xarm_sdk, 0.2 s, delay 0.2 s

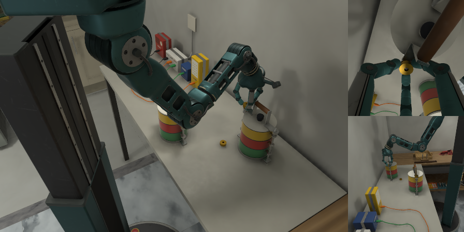R 438 345 182, 0 -1 -100, -87 -49 0, 25, tips 0 -20 153, 18 10 153, -18 10 153. Base. Camera 231 -504 860, -7 75 -66, 100 6 -4
arm.set_servo_cartesian([438.2, 345.3, 182.1, 179.9, -0.3, -60.9])
arm.set_gripper_position(142)
arm.move_thumb(0.0, -20.4, 152.8)
arm.move_index(18.0, 10.4, 153.0)
arm.move_middle(-18.0, 10.4, 152.6)
base.move(0.0, 0.0, 0.0)

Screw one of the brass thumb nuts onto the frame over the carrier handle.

arm.set_servo_cartesian([437.7, 344.8, 180.8, 179.9, 0.2, -80.0])
arm.set_gripper_position(45)
arm.move_thumb(0.0, -15.2, 149.7)
arm.move_index(12.5, 7.1, 148.8)
arm.move_middle(-10.7, 6.2, 148.1)
